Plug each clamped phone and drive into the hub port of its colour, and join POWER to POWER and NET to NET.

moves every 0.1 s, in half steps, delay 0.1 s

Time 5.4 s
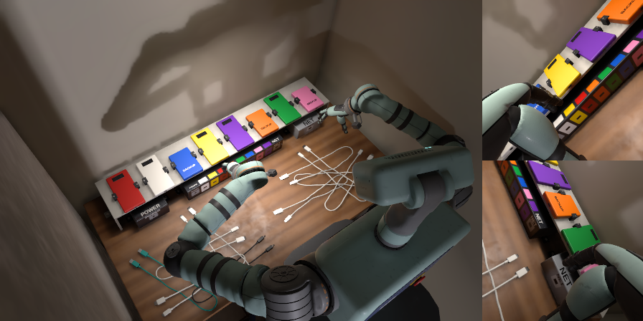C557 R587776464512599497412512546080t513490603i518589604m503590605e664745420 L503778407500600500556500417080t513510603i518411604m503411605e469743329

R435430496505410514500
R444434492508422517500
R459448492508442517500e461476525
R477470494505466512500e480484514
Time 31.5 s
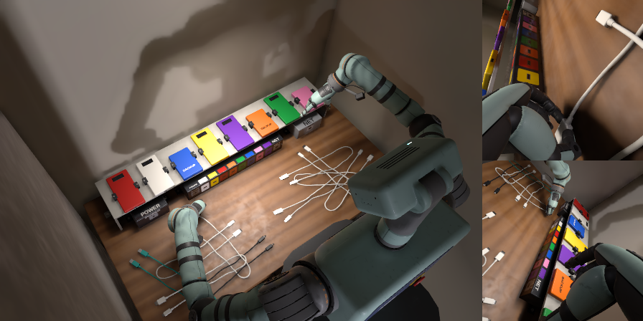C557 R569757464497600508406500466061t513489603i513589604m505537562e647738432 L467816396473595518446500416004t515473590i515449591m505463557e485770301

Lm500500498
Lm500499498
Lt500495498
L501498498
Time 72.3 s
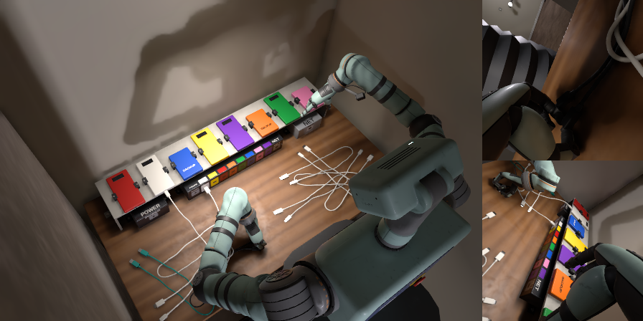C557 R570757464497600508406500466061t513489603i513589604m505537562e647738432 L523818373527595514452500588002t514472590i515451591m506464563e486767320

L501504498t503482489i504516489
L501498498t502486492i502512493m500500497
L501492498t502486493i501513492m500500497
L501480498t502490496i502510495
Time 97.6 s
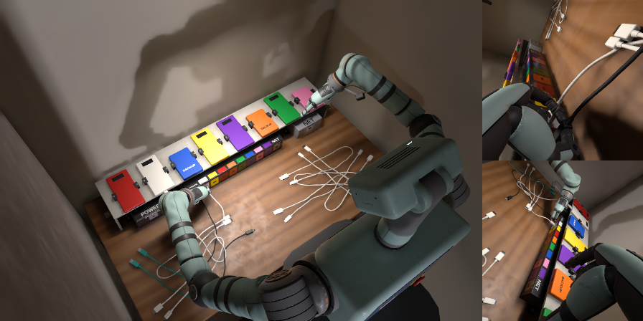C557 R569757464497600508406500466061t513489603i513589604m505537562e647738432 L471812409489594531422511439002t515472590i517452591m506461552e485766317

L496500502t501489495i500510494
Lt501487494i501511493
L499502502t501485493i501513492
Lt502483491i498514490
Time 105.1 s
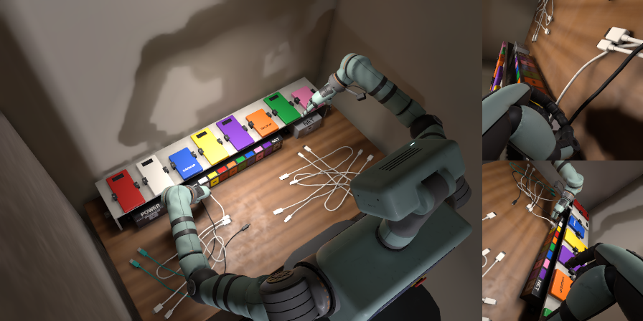C557 R570756463497600508406500466061t513489603i513589604m505537562e647738432 L472811408482595525417500444000t517469590i516456591m506463556e483764319

hold
Lm500500498
hold
hold
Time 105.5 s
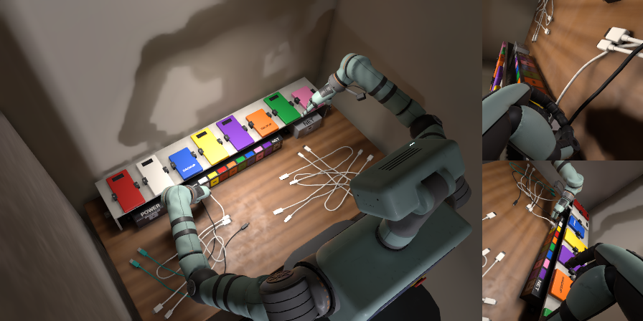C557 R570756463497600508406500466061t513489603i513589604m505537562e647738432 L471811408482595525417500444000t517469590i516456591m506463554e483764319

hold
hold
hold
L492500504t500487492i502513491m500499500
L494500501t499494496i501504496m500500504
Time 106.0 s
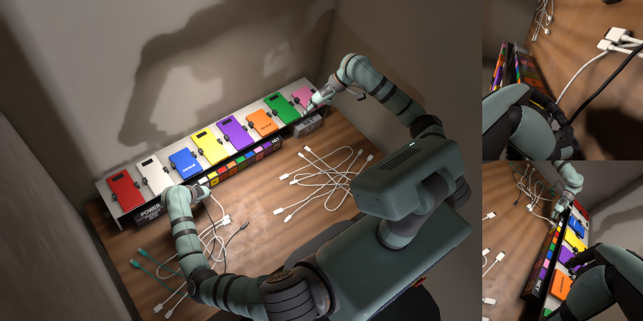C557 R570756463497600508406500466061t513489603i513589604m505537562e647738432 L471811408482595525417500444000t517469590i516456591m506463553e483764319

L496502499t498502499i499495499m500500505
L497500498t498505500i499491500m500502507
L499498497t498507501i498491501m500501506
L502494497t498507502i498492502
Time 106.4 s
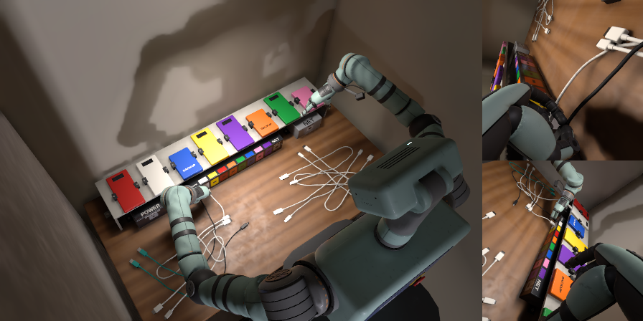C557 R569757464497600508406500466061t513489603i513589604m505537562e647738432 L471811408482595526417500444000t516470589i516452590m506463558e483764318

L506482492500506500500t499503501i498496501
L513468485500516500500t500500501i499500500
L525452474500532500500t500499500
L538444465500546500500
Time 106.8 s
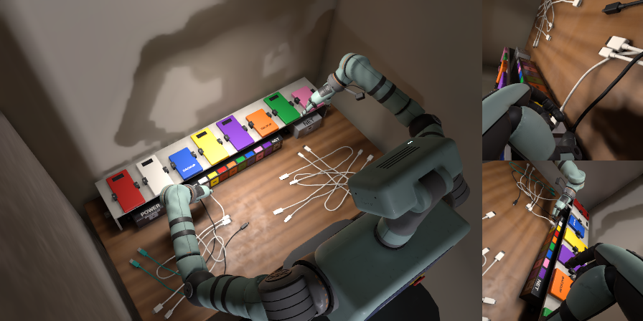C557 R569757464497600508406500466061t513489603i513589604m505537562e647738432 L473807406484595527414500448008t514476591i514445592m506464562e481763317

L551456464499556497500i500501500e484486499
L560476466499560497500e493490507
L564490466498564499500e495492511
L566500467498564499500
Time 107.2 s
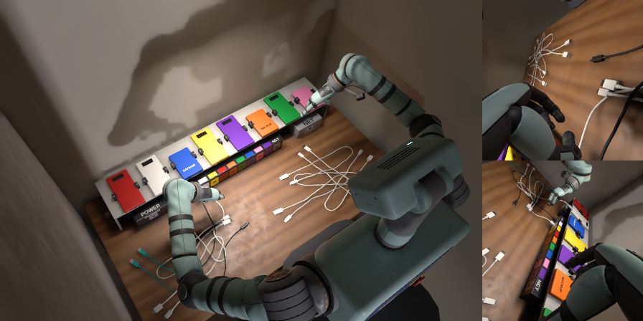C557 R569757464497600508406500466061t513489603i513589604m505537562e647738432 L484797399495595531401500486007t514475591i515446592m506464562e477761315

L566504467500564500500
L566502467500564500500
L566504467498564499500
L562506470498564499500
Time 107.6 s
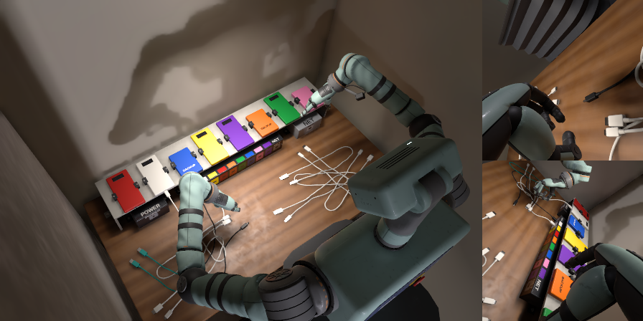C557 R569757464497600508406500466061t513489603i513589604m505537562e647738432 L498797392510595530406499534007t514475591i515447592m506464562e477759318

L547510477498560499500
L533514484498554499500
L520514489498538499500
L509512494500524500500
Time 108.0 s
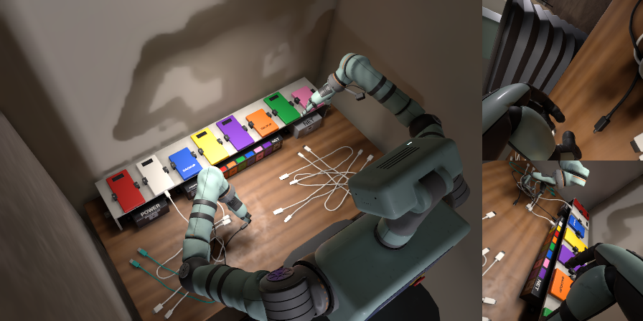C557 R569757464497600508406500466061t513489603i513589604m505537562e647738432 L509799387522595522430500572007t514475591i515447592m506464562e478757325

hold
hold
hold
L502532494501496498500t500502500i500498500
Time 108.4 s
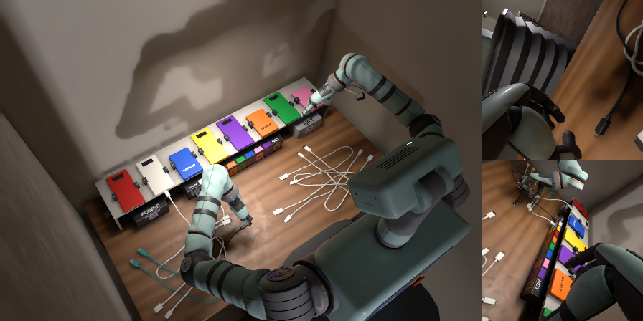C557 R569757464497600508406500466061t513489603i513589604m505537562e647738432 L510800386524595519438500579007t514475591i515447592m506464562e479757327

L502562489501494498500e531538483
L502568487500492500500e536540483
L502564489500492500500
L502550494
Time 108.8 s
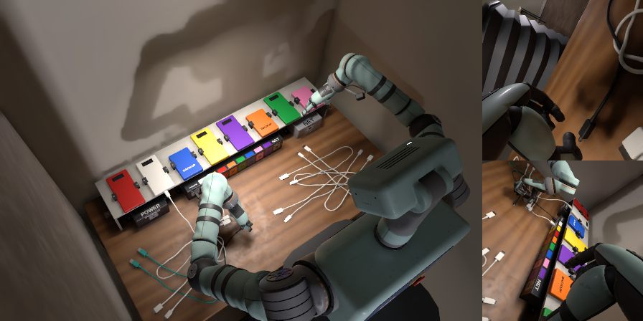C557 R569757464497600508406500466061t513489603i513589604m505537562e647738432 L511811385524595520435501576009t514476591i515445592m506464562e484763324

L501532496
L501520496
L499512497
hold
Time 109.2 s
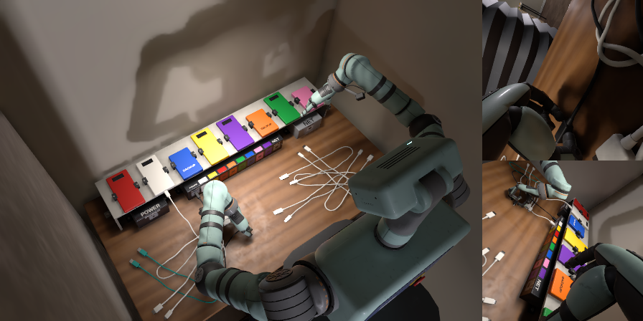C557 R570757464497600508406500466061t513489603i513589604m505537562e647738432 L511818384524595520434501575009t514476590i515445591m506464562e488766324

L498508499
hold
hold
Lt500495501i500504501
hold
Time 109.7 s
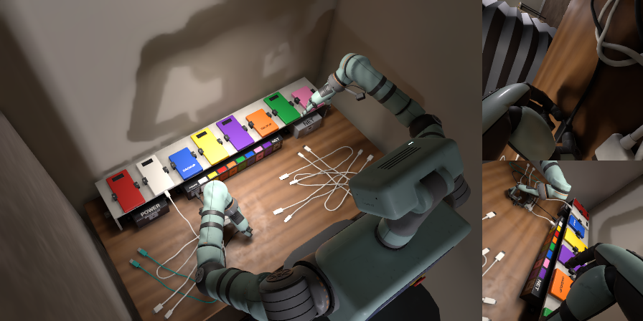C557 R570757464497600508406500466061t513489603i513589604m505537562e647738432 L511819384524595521434500575009t514476590i515444591m506464562e488766324

hold
Lt501498500i500504501
Li500504501
Li500504501
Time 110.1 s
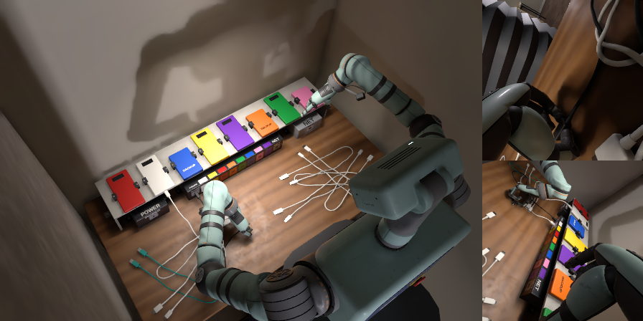C557 R570757464497600508406500466061t513489603i513589604m505537562e647738432 L511819384524595521434500575003t514472590i515448591m506464562e488766324

Lt501499500i500504501
Lt501502500i500499501
Lt501494497i501505498m500499499
Lt502487493i502511493m500500498
Lt503483490i503516490m500500497
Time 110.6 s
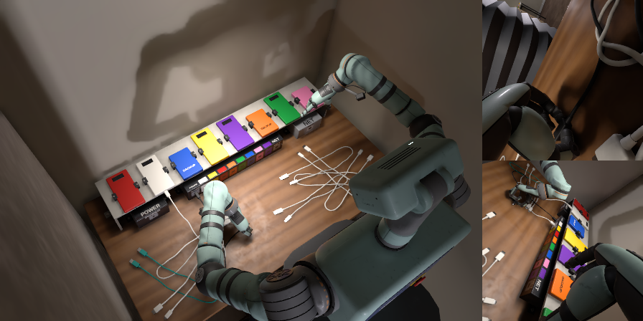C557 R570757464497600508406500466061t513489603i513589604m505537562e647738432 L511819384524595521434500575002t514472590i515450590m506464562e488766324

Li503515491
L498502499t503483491i504516491m500500497
L498498499i503516491m500500497
L499488497t502483490i503517490
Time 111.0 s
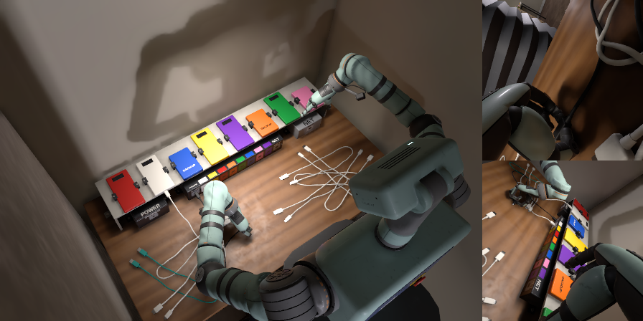C557 R570757464497600508406500466061t513489603i513589604m505537562e647738432 L511819384524595520434501575001t515471589i516451590m506464559e488766324

L499474497t502484490i503515490m500500497
L501474498t501488493i502511493
Lt501492496i501507496m500500497
hold
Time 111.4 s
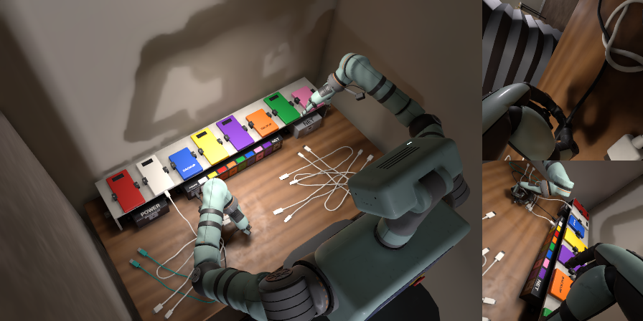C557 R569757464497600508406500466061t513489603i513589604m505537562e647738432 L511814384524595521434500575000t514470590i517451591m506464555e485764323

Lm500499498
hold
hold
L505484496500492500500
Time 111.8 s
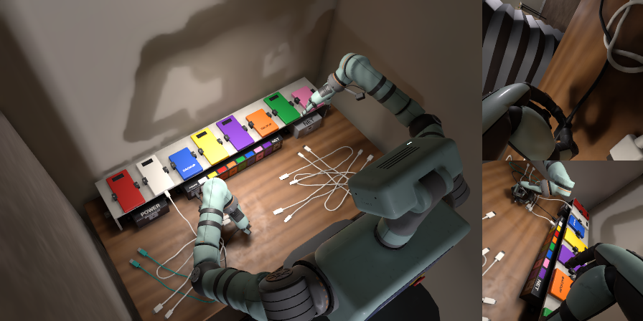C557 R569757464497600508406500466061t513489603i513589604m505537562e647738432 L511814384524595521434500575001t514471590i516451591m506463553e485764323

L508464496500482500500
L504442491500468500500
L496422485500454500500t502491495i501509495m500499500e467492449
L479420478500446500500t502489494i501511493e467490439
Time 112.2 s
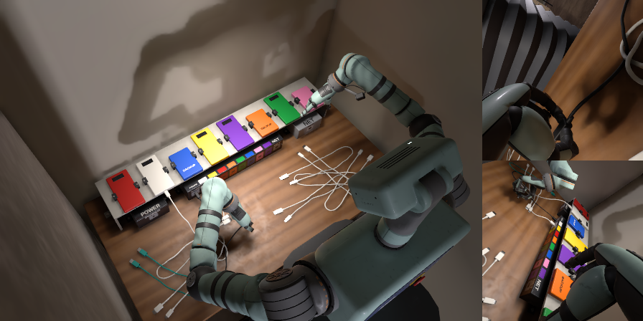C557 R569757464497600508406500466061t513489603i513589604m505537562e647738432 L512806383520595524424500565001t514471590i516451591m506463553e481763319

L462426474500442500500t502487493i502513492e467484431
L447436471498440499500t502485492i501514491
L438446470499442497500t503483490i497515490
L434456472501448498500t504483489i501516488
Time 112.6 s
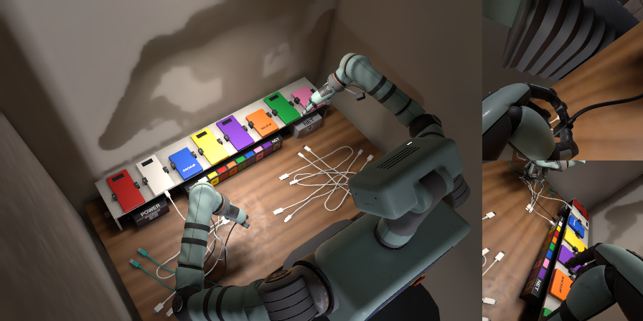C557 R569757464497600508406500466061t513489603i513589604m505537562e647738432 L504789378508595530404499527001t514470590i519452591m506462553e474760304

L438464474500454500500
L453476480498468499500
L470488487500482500500t503484490i504515489e497496479
L487496494500492500500t501486492i503514491
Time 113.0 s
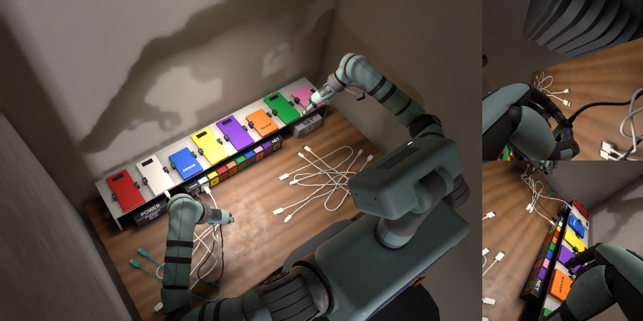C557 R569757464497600508406500466061t513489603i513589604m505537562e647738432 L490781373498595531400500493001t516471590i515451591m506462553e470755291

Lt500490494i502510494m500500499
L500502500t500492496i501507496
hold
hold
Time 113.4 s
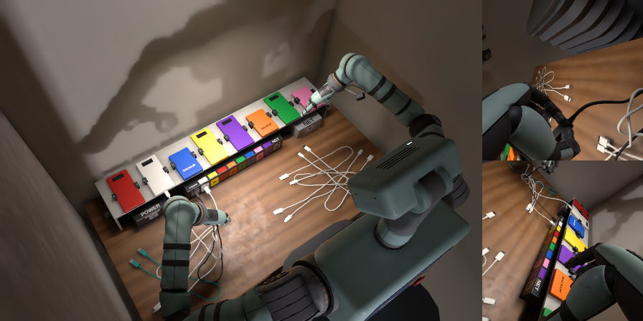C557 R569757464497600508406500466061t513489603i513589604m505537562e647738432 L489780372497595531401501489001t516471590i515451591m506462552e471756290

hold
L489506498499490502500
L472512498500480500500
L443530498500474500500
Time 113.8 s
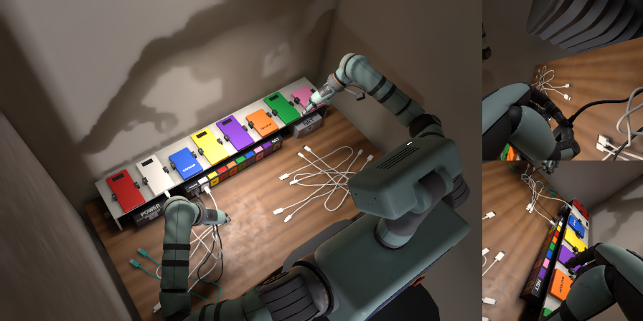C557 R569757464497600508406500466061t513489603i513589604m505537562e647738432 L487780372496595530401500486001t516471590i515451591m506462552e471756289

L417548497500472500500
L406558499502472501500i502508495m500500501
L403562500501470503500t500489494i502510493
L405566505499470502500t501487493i503512492
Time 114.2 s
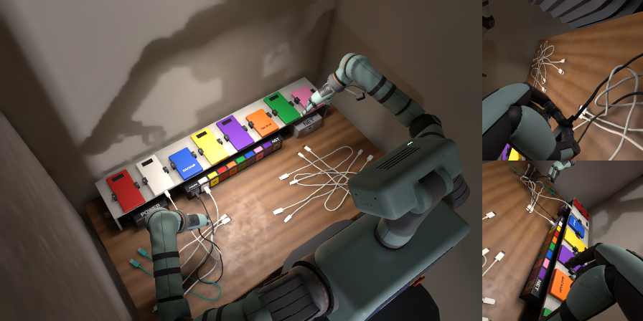C557 R569757464497600508406500466061t513489603i513589604m505537562e647738432 L471790372491595529406501467001t516471590i515451591m506462552e473758287

L410568511501474503500t501486492i503513491e514518536
L427568523501478503500t501484490i503515490
L446566533501482503500t501482489i504516488
L465550530501488503500
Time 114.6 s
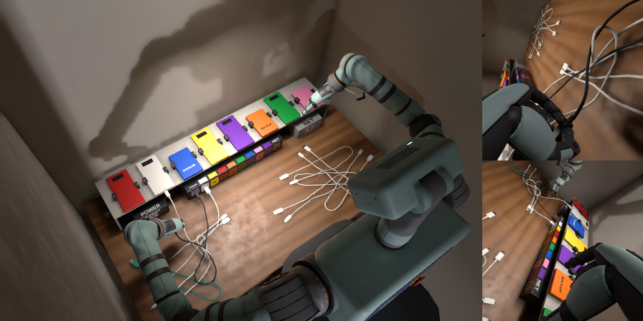C557 R569757464497600508406500466061t513489603i513589604m505537562e647738432 L451804375485595527414501449001t516471590i515451591m506462552e476762294

L482530519t502481489i504518488
L494514508499496502500t502481488
L499504502499498502500t502482489i504516490
Lt501486492i503513492m500500499
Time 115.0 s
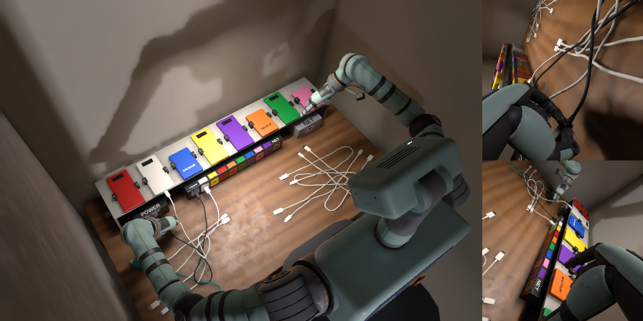C557 R569757464497600508406500466061t513489603i513589604m505537562e647738432 L446812380483595525417501444001t515471591i515451592m506462553e477762302

Lt501490495i502509495
hold
hold
Lm500500501
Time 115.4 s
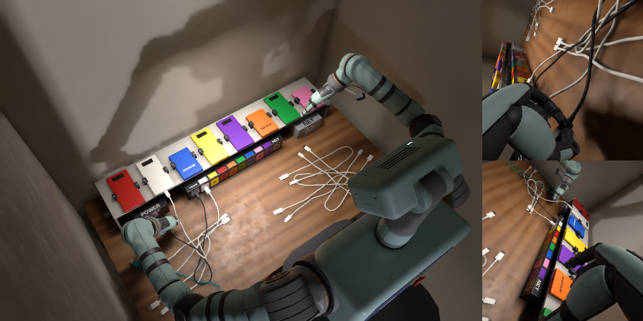C557 R569757464497600508406500466061t513489603i513589604m505537562e647738432 L446812380483595525417500444001t515471591i516451592m506462552e477762302

hold
hold
hold
hold
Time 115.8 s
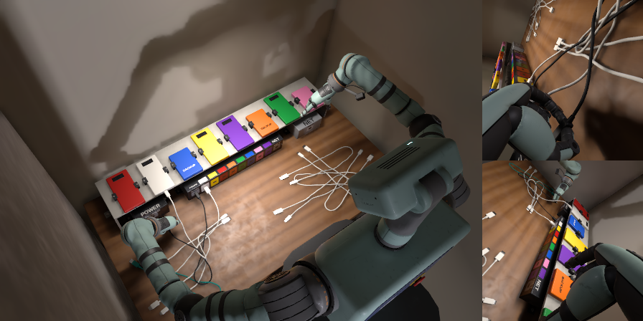C557 R569757464497600508406500466061t513489603i513589604m505537562e647738432 L446812380483595525417500444001t515471590i516451592m506462552e477762302

hold
L486500503499500494500
L468500507497500491500
L465502512495498489500
